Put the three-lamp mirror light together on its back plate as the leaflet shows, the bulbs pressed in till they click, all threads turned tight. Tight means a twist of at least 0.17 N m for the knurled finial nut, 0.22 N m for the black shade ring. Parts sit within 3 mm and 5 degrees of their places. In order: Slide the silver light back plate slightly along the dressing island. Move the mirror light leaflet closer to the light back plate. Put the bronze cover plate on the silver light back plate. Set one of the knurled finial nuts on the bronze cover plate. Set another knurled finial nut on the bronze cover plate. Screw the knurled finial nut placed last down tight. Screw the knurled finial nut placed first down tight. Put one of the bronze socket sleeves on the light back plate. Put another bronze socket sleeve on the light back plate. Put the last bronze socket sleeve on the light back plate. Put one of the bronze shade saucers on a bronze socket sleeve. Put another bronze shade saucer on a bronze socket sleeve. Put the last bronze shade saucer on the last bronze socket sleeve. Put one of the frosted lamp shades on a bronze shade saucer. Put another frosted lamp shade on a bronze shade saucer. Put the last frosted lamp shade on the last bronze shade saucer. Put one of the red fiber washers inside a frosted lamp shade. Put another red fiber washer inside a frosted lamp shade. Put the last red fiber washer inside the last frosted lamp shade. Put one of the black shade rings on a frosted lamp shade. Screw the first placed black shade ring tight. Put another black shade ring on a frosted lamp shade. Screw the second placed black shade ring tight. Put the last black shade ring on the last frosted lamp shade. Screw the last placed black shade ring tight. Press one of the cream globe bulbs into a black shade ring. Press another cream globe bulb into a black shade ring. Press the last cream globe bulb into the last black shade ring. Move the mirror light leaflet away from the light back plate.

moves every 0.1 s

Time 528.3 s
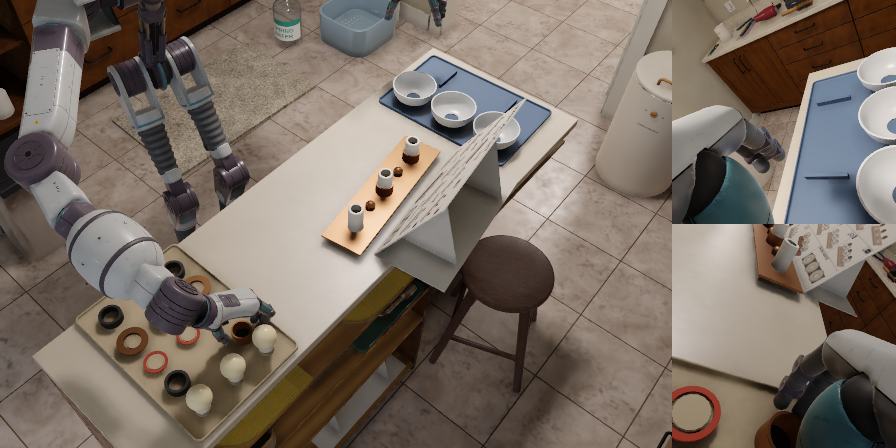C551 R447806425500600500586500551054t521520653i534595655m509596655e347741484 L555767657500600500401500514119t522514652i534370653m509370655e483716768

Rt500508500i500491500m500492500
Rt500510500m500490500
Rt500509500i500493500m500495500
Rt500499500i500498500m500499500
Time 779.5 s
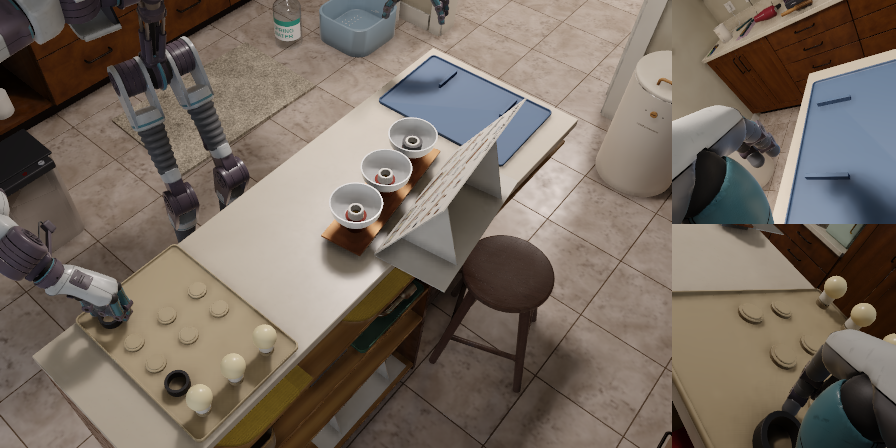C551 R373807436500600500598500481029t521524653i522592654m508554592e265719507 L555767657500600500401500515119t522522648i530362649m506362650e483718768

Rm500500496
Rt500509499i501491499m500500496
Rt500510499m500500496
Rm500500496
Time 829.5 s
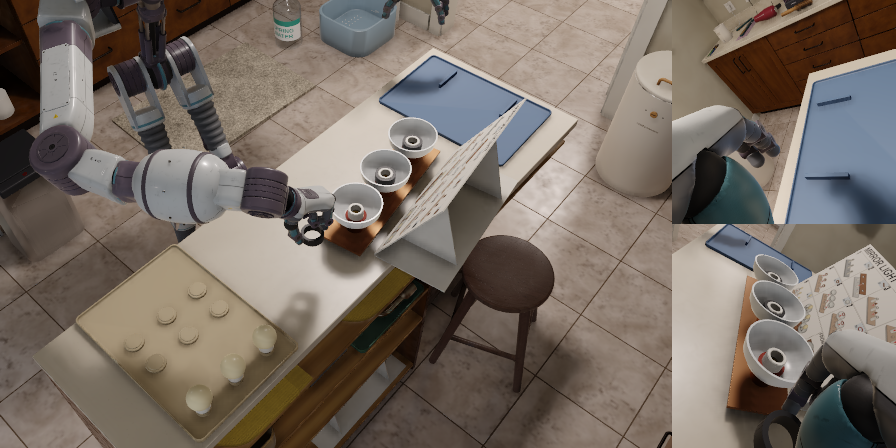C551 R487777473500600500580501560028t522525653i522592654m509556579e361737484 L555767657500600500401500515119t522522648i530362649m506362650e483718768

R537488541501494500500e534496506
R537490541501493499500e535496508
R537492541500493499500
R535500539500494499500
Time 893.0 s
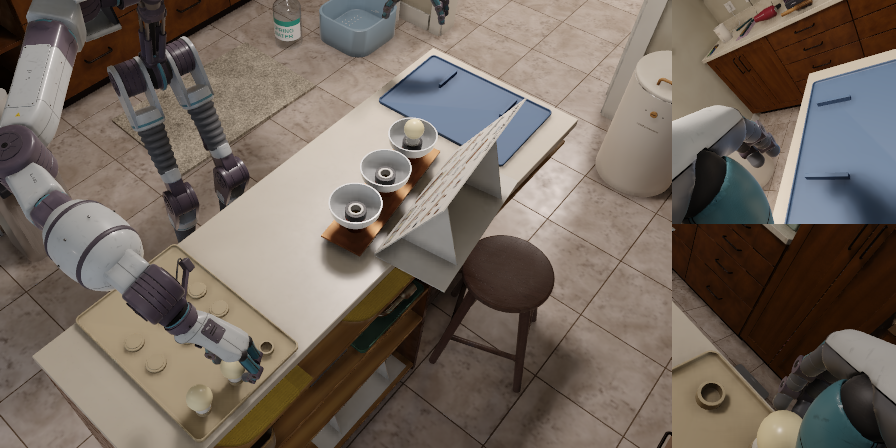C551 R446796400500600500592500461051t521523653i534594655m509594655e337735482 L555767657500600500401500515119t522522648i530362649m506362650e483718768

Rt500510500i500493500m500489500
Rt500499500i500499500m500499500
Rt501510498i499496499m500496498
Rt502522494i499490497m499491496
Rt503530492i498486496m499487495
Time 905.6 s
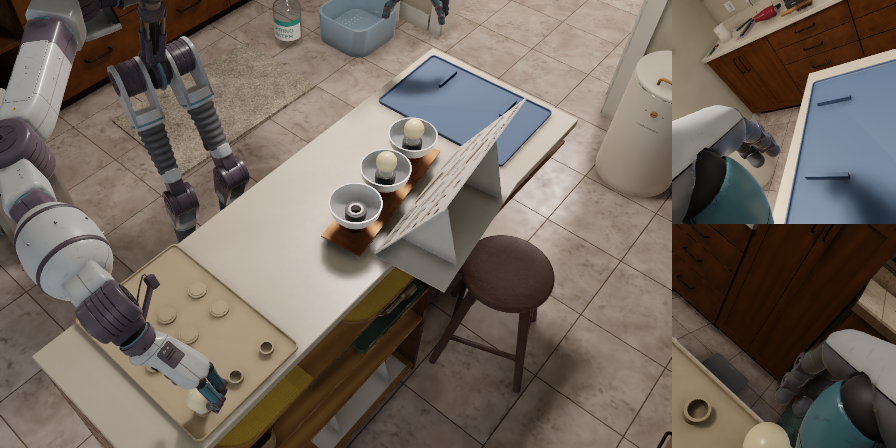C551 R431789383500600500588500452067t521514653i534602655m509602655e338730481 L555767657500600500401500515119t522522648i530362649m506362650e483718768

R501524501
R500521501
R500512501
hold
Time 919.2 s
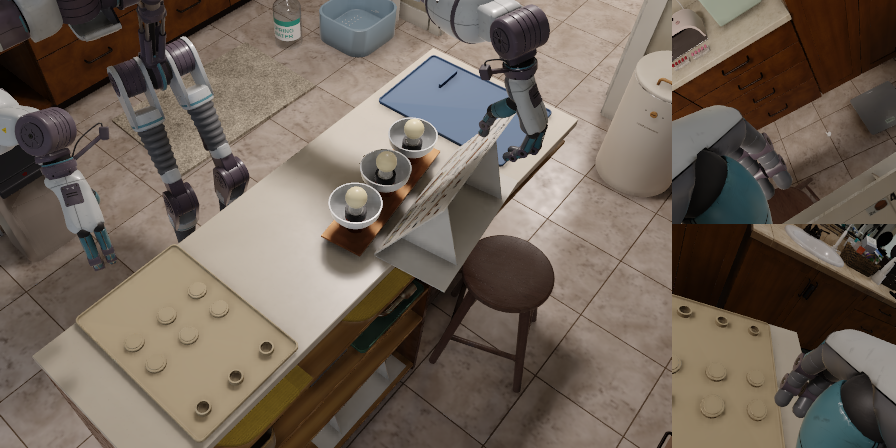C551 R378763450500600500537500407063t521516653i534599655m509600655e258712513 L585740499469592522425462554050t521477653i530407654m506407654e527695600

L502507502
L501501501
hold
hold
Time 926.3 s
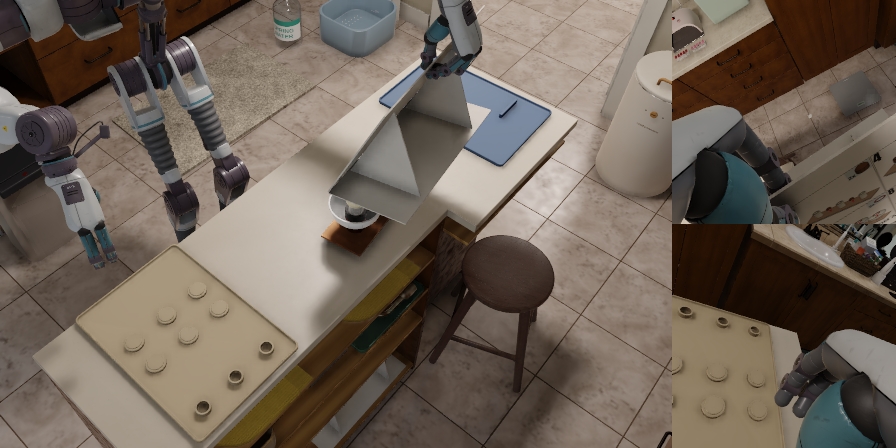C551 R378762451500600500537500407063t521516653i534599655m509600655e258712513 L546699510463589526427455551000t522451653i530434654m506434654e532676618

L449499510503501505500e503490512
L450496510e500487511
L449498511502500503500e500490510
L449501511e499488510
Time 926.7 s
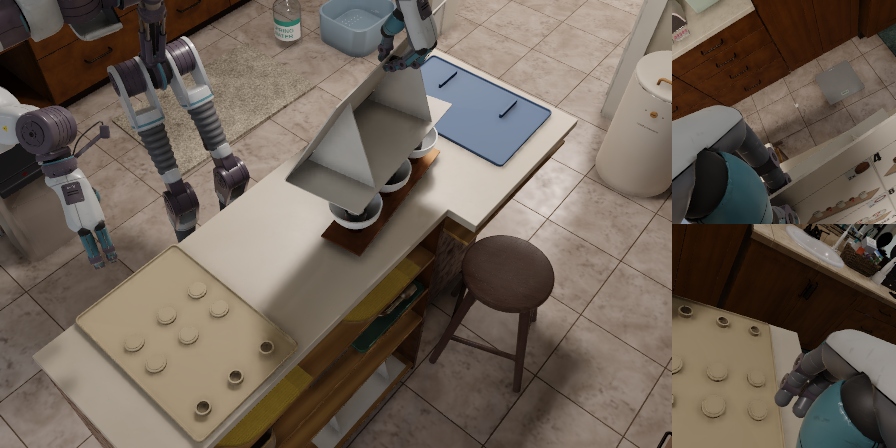C551 R378763451500600500537500407063t521516653i534599655m509600655e258712513 L522698516460587529429451550000t522451653i530434654m506434654e533673623

L449499511501500502500e498485510
L449499512501501502500e498488507
L449503512
L449503511501500502500
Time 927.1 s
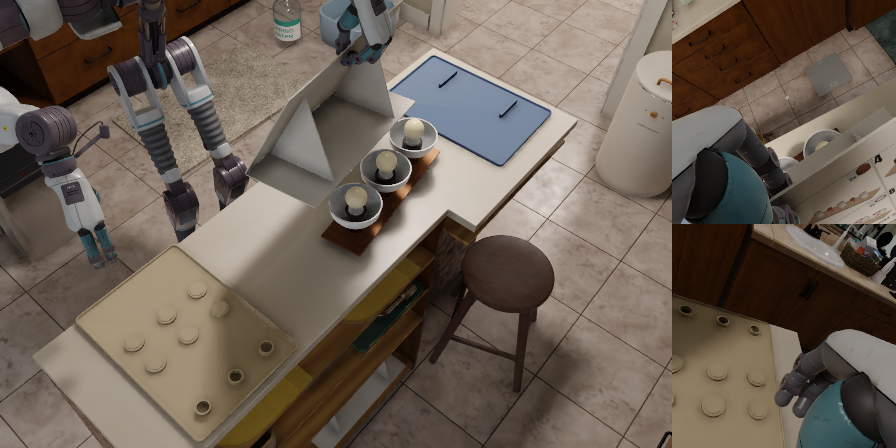C551 R378763451500600500537500407063t521516653i534599655m509600655e258712513 L501699521459586530430449550000t522451653i530434654m506434654e532668626

L449503510501500502500
L451506510
L457514509501501502500e499501496
L465524507e501506496
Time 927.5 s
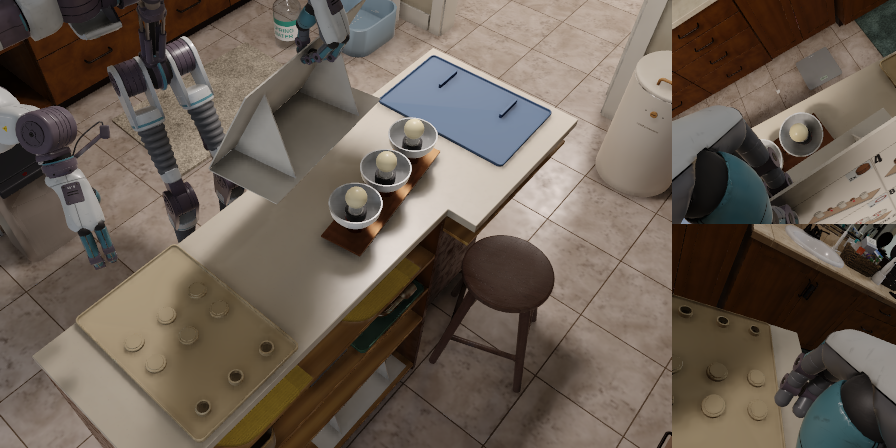C551 R378762451500600500537500407063t521516653i534599655m509600655e258712513 L481702526459586531431449551000t522451653i530434654m506434654e531668625

L478532504501500502500e503511497
L489536501m501514493e505515498
L498537498e506517499
L502535497e506516500
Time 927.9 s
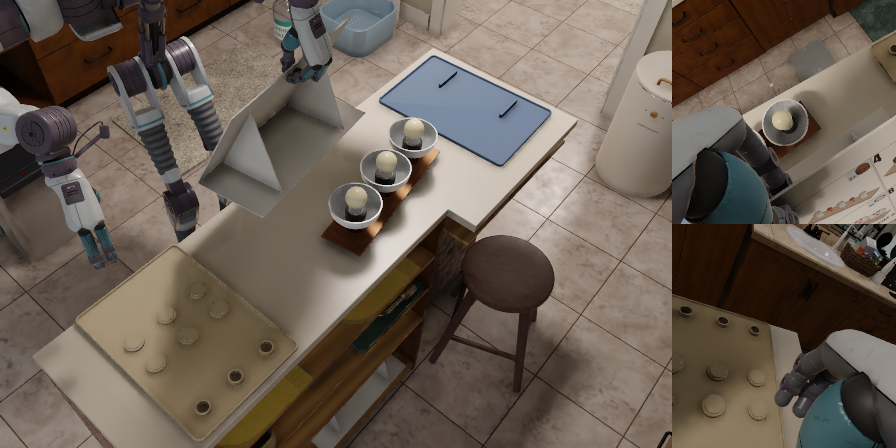C551 R378762451500600500537500407063t521516653i534599655m509600655e258712513 L475716527458585531431448550000t522451653i530434654m505434654e533673624

L503538498e506517501
L503538498
L503537498
L504536497
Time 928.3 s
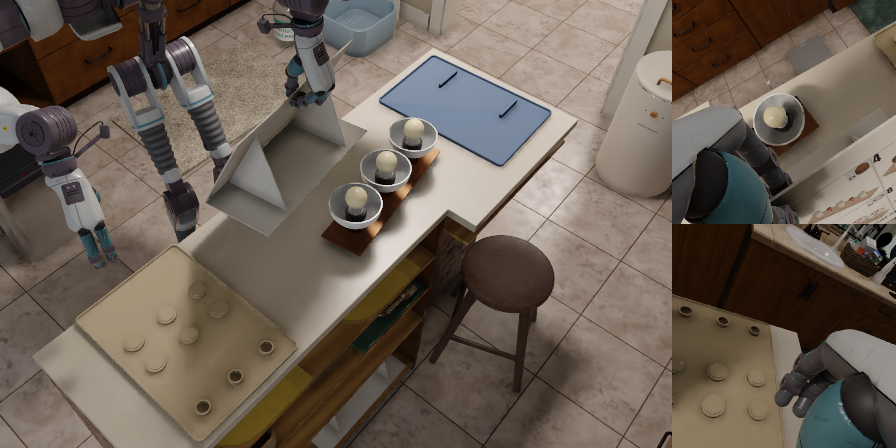C551 R378762451500600500537500407063t521516653i534599655m509600655e258712513 L476731526457585531432447550000t522451653i530434654m505434654e535680624

L504532498
L503525498
L501514500
hold
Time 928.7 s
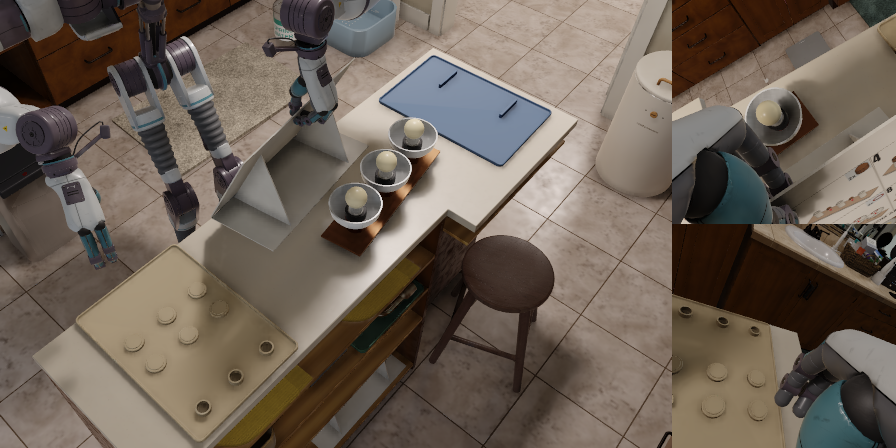C551 R378762451500600500537500407063t521516653i534599655m509600655e258712513 L478742525457585531432447550000t522451653i530434654m505434654e537686624

hold
hold
L503509497501501501500e500503498
L506518495501503502500e500507496
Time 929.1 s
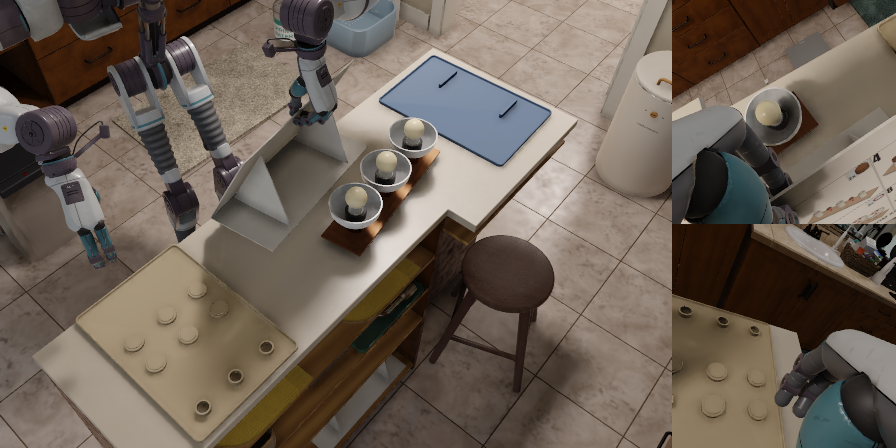C551 R378762451500600500537500407063t521516653i534599655m509600655e258712513 L477742525457585531432447550000t522451653i530434654m505434654e537686624

L506523494502503502500
L506520495501503502500
L503515497
L501511499
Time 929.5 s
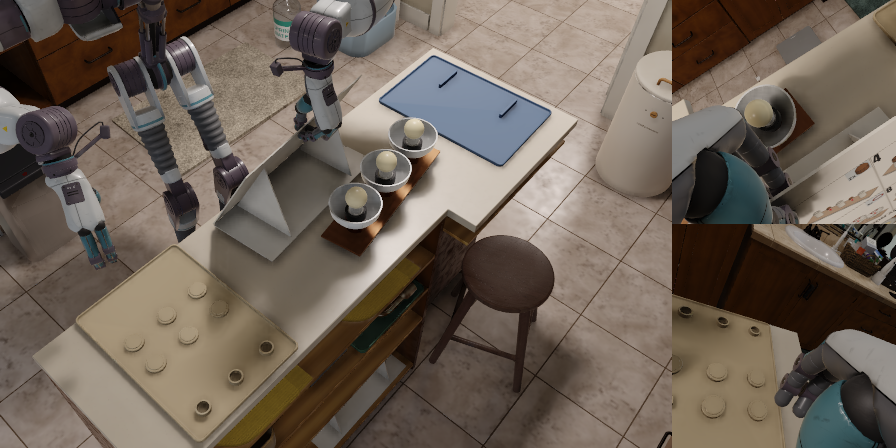C551 R378763451500600500537500407063t521516653i534599655m509600655e258712513 L480752523457583535435444552000t522451653i530434654m505434654e537691622

L500508500
L500509501
L500506501t505465483i498526488m502514492
L500502500
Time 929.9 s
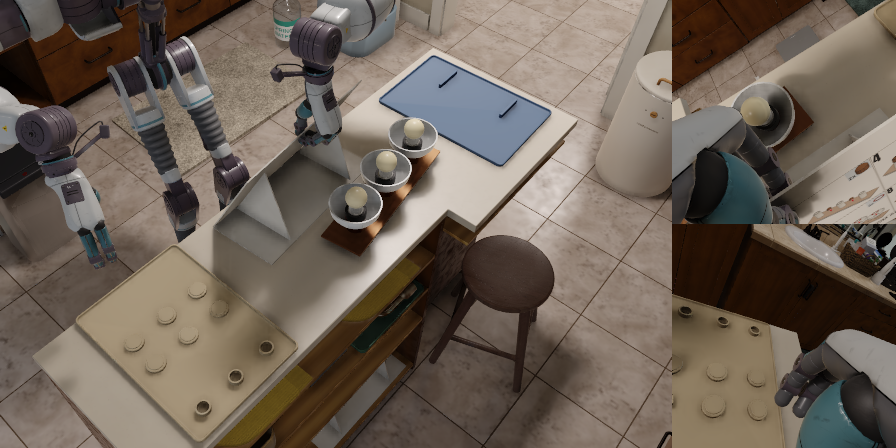C551 R378762451500600500537500407063t521516653i534599655m509600655e258712513 L480755523457583534435445553000t522451653i530434654m504434654e538693622

hold
hold
L499501500t503472488i498519491m502510494
Lt501490497i499507497m501503498
Lt501500500i501500500m500499500
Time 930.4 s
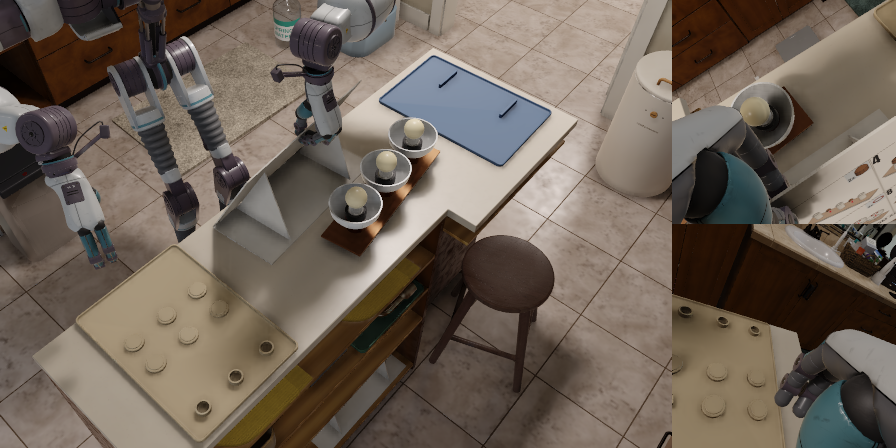C551 R378762451500600500537500407063t521516653i534599655m509600655e258712513 L480755523457583534435445553000t521452653i527434654m504434654e538693622

Lt501500500i503499500
Lt501500500i501499500m500499500
Lt500500499
Lt500502499i501497500m500497500
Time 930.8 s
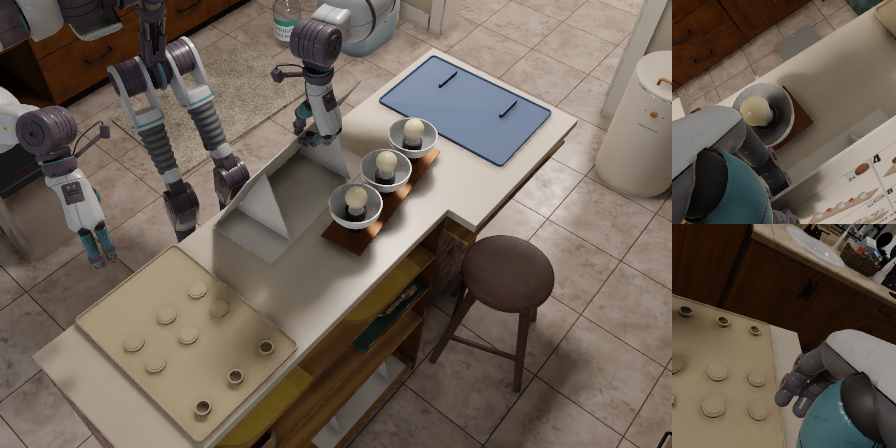C551 R378762451500600500537500407063t521516653i534599655m509600655e258712513 L480756523457583535435444552001t521454653i530432655m504433654e538693622

Lt500506500i500492500m500492500
Lt500510500i500489500m501489501
Lt500511500i499489500m501489500
Lt500510500i500490500m501490500
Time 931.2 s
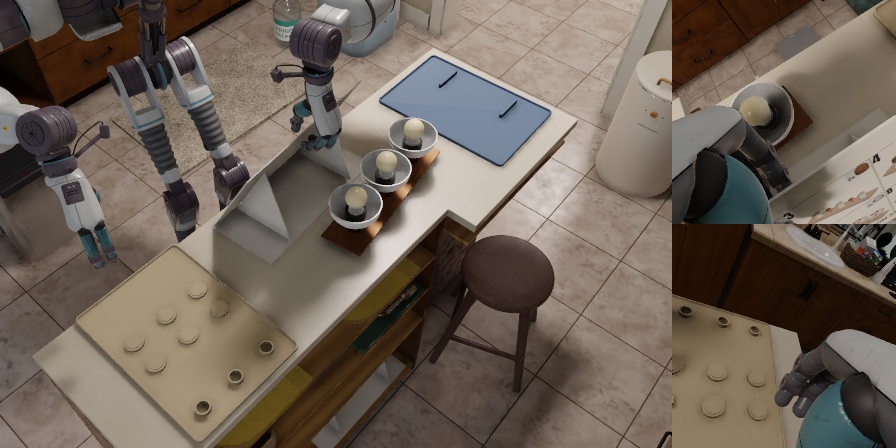C551 R378762451500600500537500407063t521516653i534599655m509600655e258712513 L480756523457583535435444552024t521465653i530420655m505420654e538693622

Lt500510500i500490500m501490500
Lt500506500i500493500
hold
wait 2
L501498499t500501500i500499500m500498500
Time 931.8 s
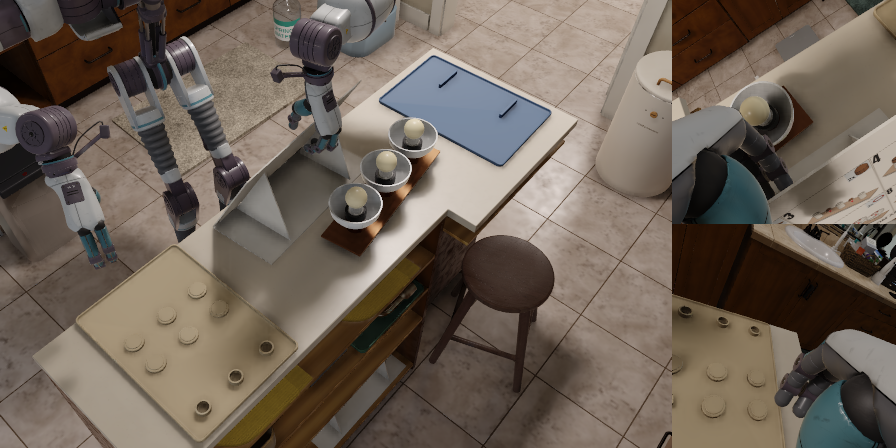C551 R378762451500600500537500407063t521516653i534599655m509600655e258712513 L480756523457583535435444552040t521472653i530412655m505412654e538693622

L505490496t500505500i500495500m500495500
L510480492t500508500i500492500m500492500e497488498
L514473489t500511500i500490500m500490500
L516470488t500501500i499500500m501500500
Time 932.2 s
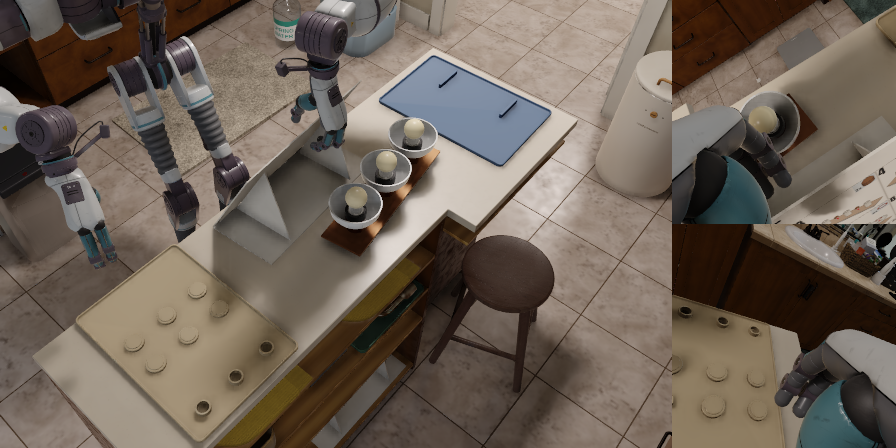C551 R378762451500600500537500407063t521516653i534599655m509600655e258712513 L483749520457583534435445552056t521480653i530404655m505404654e537689622

L518470491500500499500t500501500i499500500m501500500
L520470497t500503500i500497500m500497500
L525473509498498497500t500508500i500492500m500492500
L530475522496496495500t500510500i500490500m500490500e508488533
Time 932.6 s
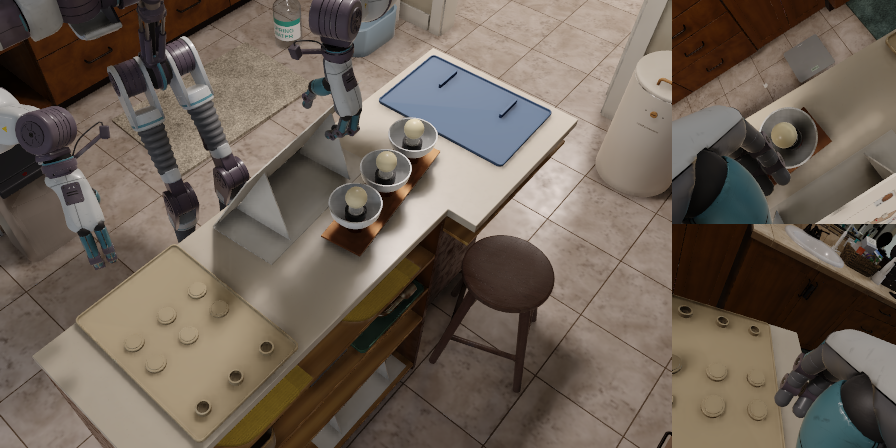C551 R378763451500600500537500407063t521516653i534599655m509600655e258712513 L492737519458584533434446552063t521484653i530400655m506400654e536685623

L533477532495496493500t500511500i500489500m500489500e510488544
L533480536495496493500t501500500i500501500m500501500e509490545
L533485539496496493500t501500500i500501500m500501500
L533491541496496493500t500502500i500498500m500498500
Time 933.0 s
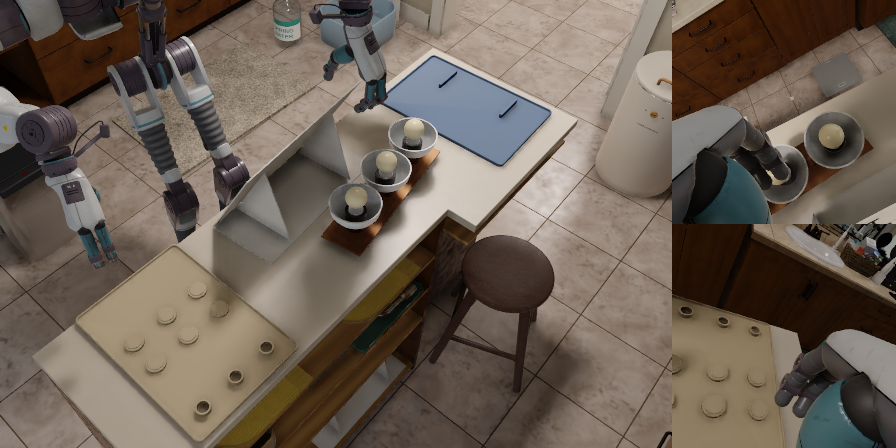C551 R378763451500600500537500407063t521516653i534599655m509600655e258712513 L506729533464590525426457551074t521490653i530395655m506395655e541682642

L533494542496496493500t500508500i500492500m500492500
L532500545497496493500t500510500i500490500m500490500e505506554
L531504548497496493500t500511500i500489500m500489500e502507555
L530503548496497492500t500511500i500489500m500489500
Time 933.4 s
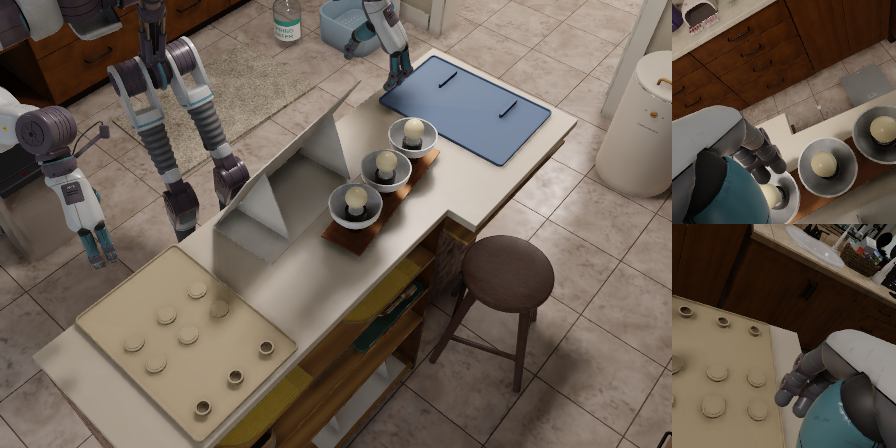C551 R378762451500600500537500407063t521516653i534599655m509600655e258712513 L520728550473595517419468549096t521500653i530384655m506384655e543684665

L530505548497497493500t500511500i500490500m500489500
L530504547497496493500t500510499i500491499m500490500
L530505547497496493500
L530505547497496493500e489516555
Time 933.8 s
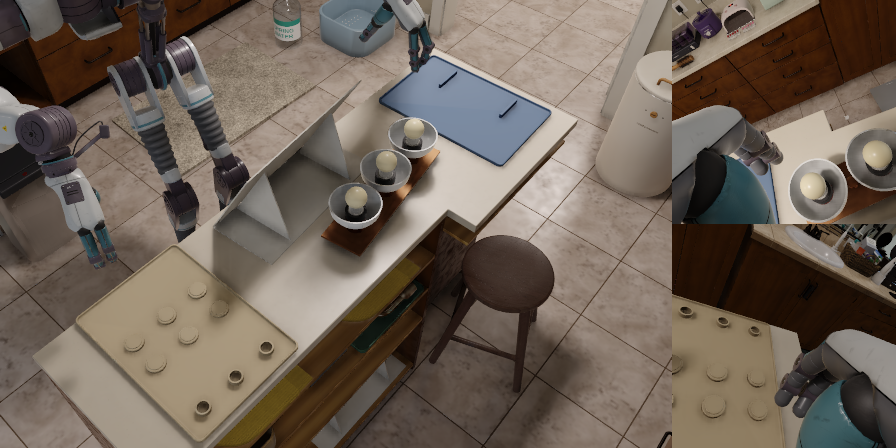C551 R378762451500600500537500407063t521516653i534599655m509600655e258712513 L533730569482598510414479546119t521514652i530372654m506371655e542692688

L529504545497497493500
L527504542497497493500
L521504533497497495500
L515502523498498497500
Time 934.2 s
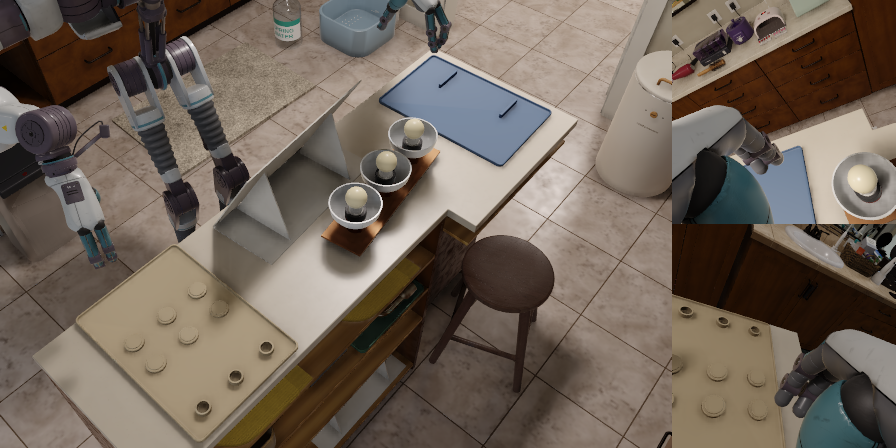C551 R378762451500600500537500407063t521516653i534599655m509600655e258712513 L544732586490599504410490543119t521514652i530372654m506370655e536699708

L508502511500499498500
L502501503
hold
hold
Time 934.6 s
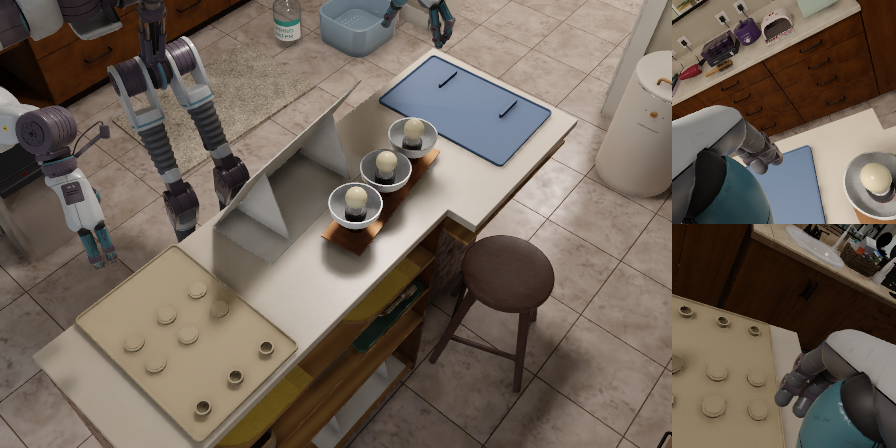C551 R378762451500600500537500407063t521516653i534599655m509600655e258712513 L546732589492600504410491542119t521514652i530372654m506370655e535700711

hold
hold
L501500500
L501501500
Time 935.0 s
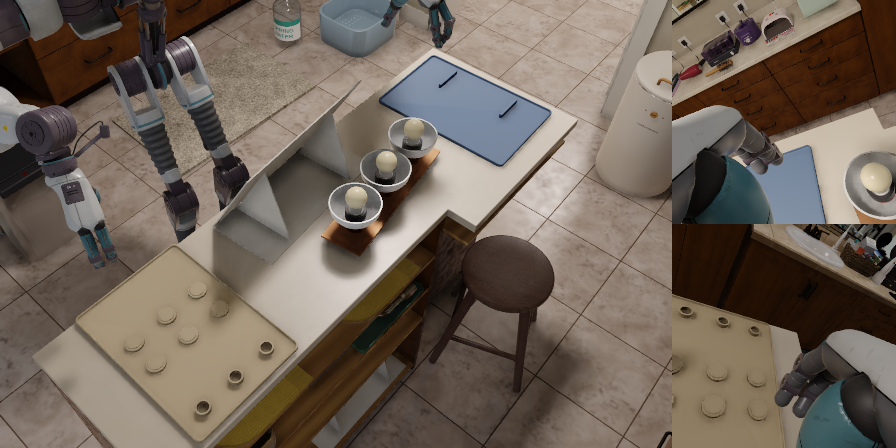C551 R378762451500600500537500407063t521516653i534599655m509600655e258712513 L546732589492600504410491542119t521514652i530372654m506370655e535700711

L501501500
hold
hold
hold
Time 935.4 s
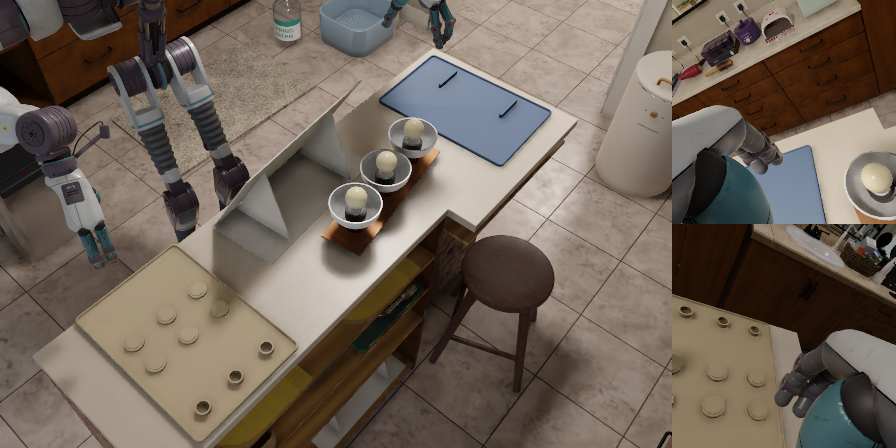C551 R378762451500600500537500407063t521516653i534599655m509600655e258712513 L546732589492600504410491542119t521514652i530372654m506370655e535700711

hold
hold
hold
hold
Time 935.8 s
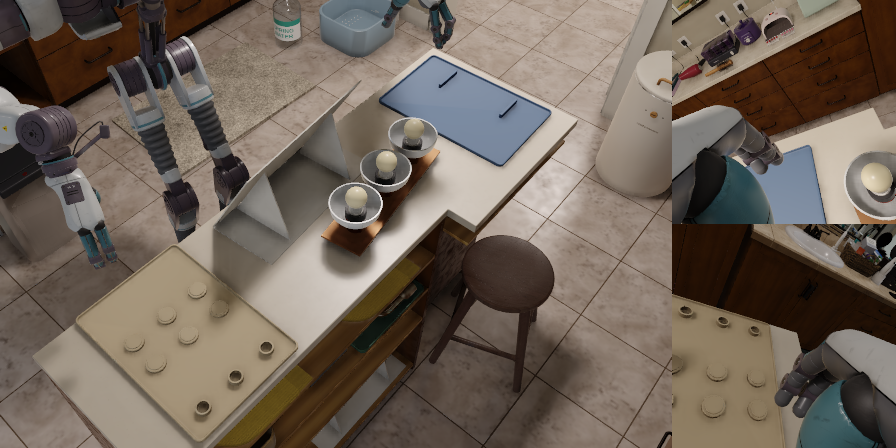C551 R378762451500600500537500407063t521516653i534599655m509600655e258712513 L546732589492600504410491542119t521514652i530372654m506370655e535700711

hold
hold
hold
hold
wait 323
done
